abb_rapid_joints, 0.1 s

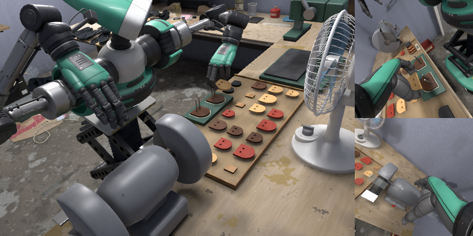R joints 144 78 -77 109 -84 105 -149, 420 -347 290, -1 0 -100, 100 0 -1, 96, tips 15 -12 123, 21 106 124, 4 106 125, -13 107 122, -28 104 102. L joints 121 75 -87 123 128 -74 -40, 388 160 106, 0 -2 -100, -1 100 -2, 51, tips 15 -12 124, 24 -78 125, 6 -78 125, -10 -40 59, -21 -40 53. Torso joints 156. Base. Camera 920 -663 637, -56 61 -57, 78 62 -11
T_ROB_R: MoveAbsJ [144.0,78.5,-77.2,108.9,-84.0,105.0,-148.7], vmax, fine, tool0;
T_ROB_R: g_MoveTo 96.0;
T_ROB_R: Set_thumb [15.0,-12.0,123.1];
T_ROB_R: Set_index [21.1,105.6,124.2];
T_ROB_R: Set_middle [3.9,106.3,125.3];
T_ROB_R: Set_ring [-12.5,106.7,121.6];
T_ROB_R: Set_little [-28.1,104.4,102.2];
T_ROB_L: MoveAbsJ [120.8,74.7,-87.2,123.5,128.4,-73.5,-39.9], vmax, fine, tool0;
T_ROB_L: g_MoveTo 51.4;
T_ROB_L: Set_thumb [15.4,-11.5,124.2];
T_ROB_L: Set_index [24.1,-77.7,125.1];
T_ROB_L: Set_middle [6.2,-78.2,125.4];
T_ROB_L: Set_ring [-9.6,-39.6,58.6];
T_ROB_L: Set_little [-21.1,-39.8,53.1];
Set_torso [156.4];
Set_base [0.0,0.0,0.0];

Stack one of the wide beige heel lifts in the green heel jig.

T_ROB_L: MoveAbsJ [120.7,75.2,-86.9,124.6,128.6,-73.3,-39.2], vmax, fine, tool0;
T_ROB_L: g_MoveTo 36.9;
T_ROB_L: Set_thumb [16.2,-25.4,122.6];
T_ROB_L: Set_index [23.4,-70.1,124.2];
T_ROB_L: Set_middle [6.1,-71.3,123.3];
T_ROB_L: Set_ring [-9.6,-40.6,57.1];
T_ROB_L: Set_little [-21.0,-40.8,51.5];
